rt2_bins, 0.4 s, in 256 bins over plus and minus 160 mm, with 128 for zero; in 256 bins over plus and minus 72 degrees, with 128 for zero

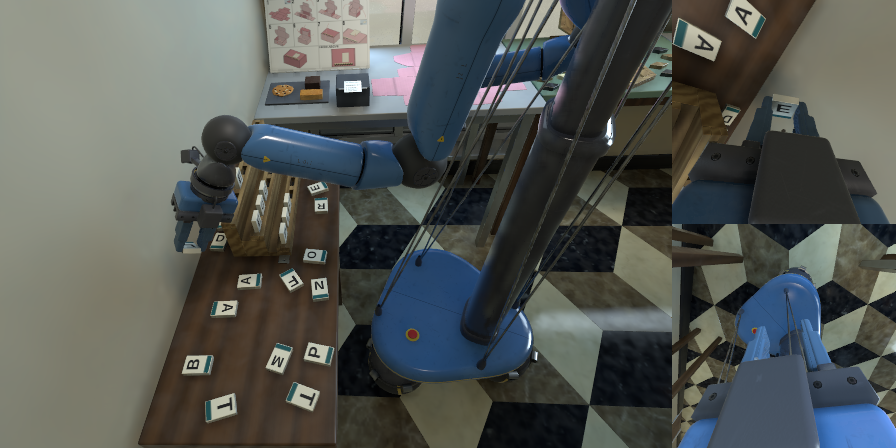R 186 -204 804, 7 1 -100, -48 -87 -4, 44. L 477 491 983, 37 38 -85, 51 68 53, 31. Base. Camera 26 763 1489, 32 -60 -73, -91 -42 -5

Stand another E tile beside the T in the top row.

0 128 128 128 128 128 128 137 172 58 153 154 149 84 212 128 128 128
